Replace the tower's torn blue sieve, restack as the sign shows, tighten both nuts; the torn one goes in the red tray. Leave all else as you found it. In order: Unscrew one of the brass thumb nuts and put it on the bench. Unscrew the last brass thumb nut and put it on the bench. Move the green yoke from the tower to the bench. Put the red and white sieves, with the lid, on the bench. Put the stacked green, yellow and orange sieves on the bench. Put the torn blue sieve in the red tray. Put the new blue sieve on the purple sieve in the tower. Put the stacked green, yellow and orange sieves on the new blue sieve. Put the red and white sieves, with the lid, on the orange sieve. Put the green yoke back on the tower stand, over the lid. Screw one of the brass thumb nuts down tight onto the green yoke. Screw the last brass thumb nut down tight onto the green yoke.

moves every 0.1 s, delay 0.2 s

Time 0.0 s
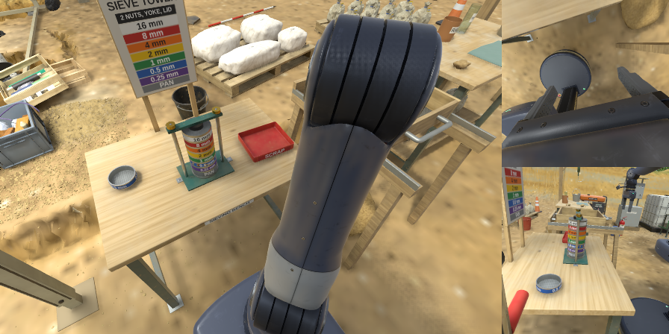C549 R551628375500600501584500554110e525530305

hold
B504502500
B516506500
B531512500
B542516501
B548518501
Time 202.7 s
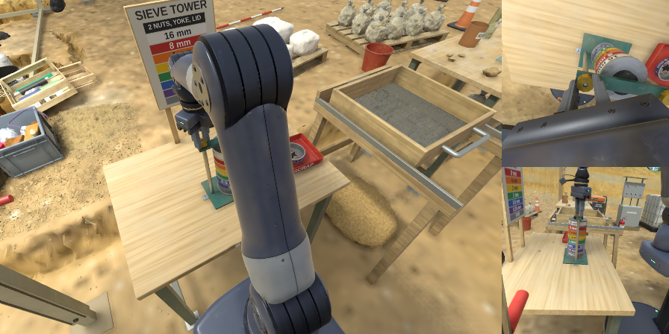C549 R462628387500600500569500573027e497536318

R500499499500555499500
R500499499500554500500
R500498499500555500500
R500498499500555499500
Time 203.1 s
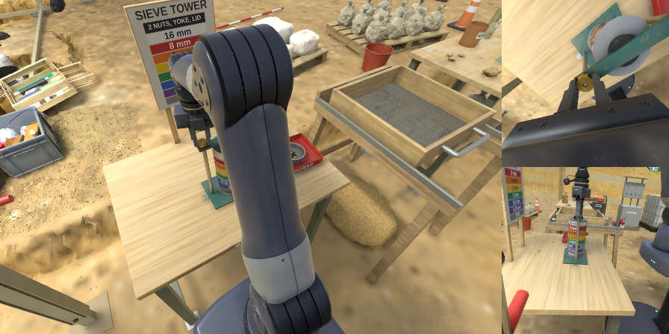C549 R462628387500600500600500499027e497536318

R500498499500554499500
R500498499501555499500
R500498499501555499500
R500498499500555500500
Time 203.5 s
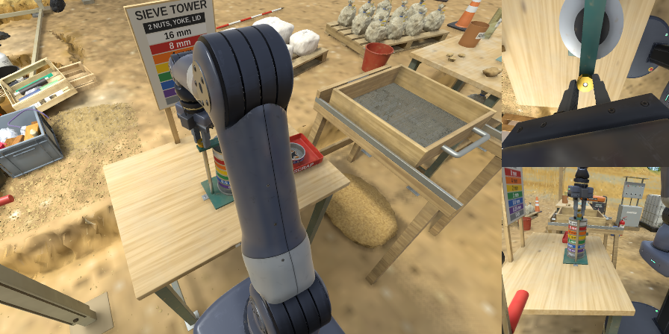C549 R462628387500600500567500426027e497536318

R500498499500554500500
R500498499500554500500
R500498499500555500500
R500498499500556500500
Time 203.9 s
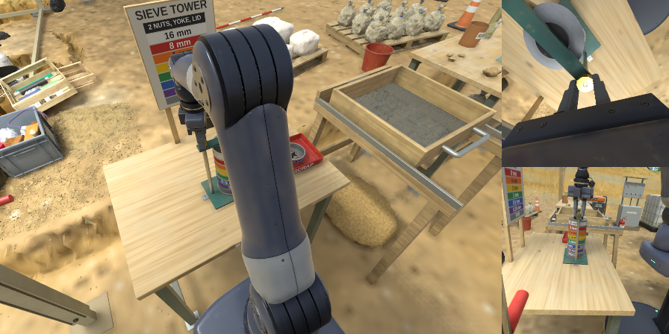C549 R462628387500600500491500400027e497536318

R500498499500551499500
R500498499500531499500
hold
R500498499501502500500
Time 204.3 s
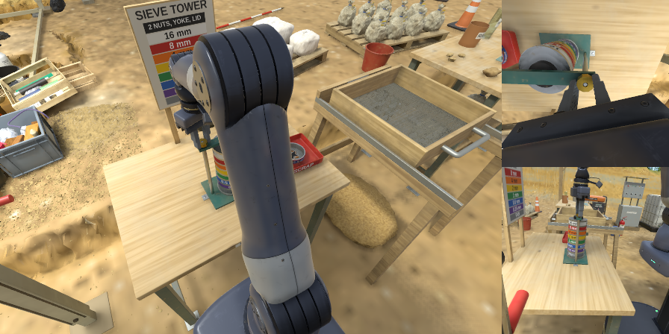C549 R462629387500600499424500435027e497537318

hold
hold
R500498499500494500510
R500498499500485500508
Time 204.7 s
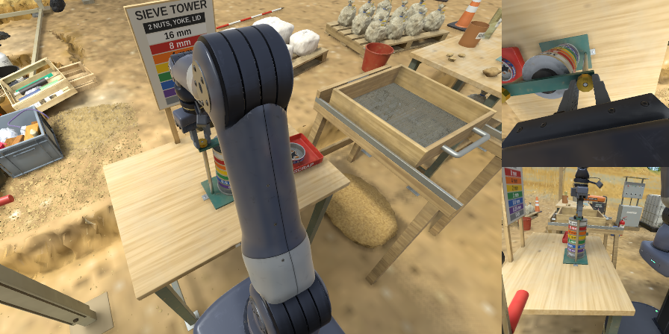C549 R462629387500600500421500438027e497536318

R501499500500470500500
R501500500500456500500
R501500500500451500500
R501499499500450501500
